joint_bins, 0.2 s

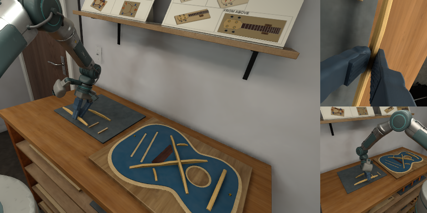R joints -26 50 85 13 65 -66, 502 282 55, -39 3 -92, -91 9 39, 7. Torso joints 273. Base. Camera 88 -383 548, 79 39 -47, 51 -85 14

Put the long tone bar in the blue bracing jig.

136 122 135 129 125 132 20 128 128 128 128
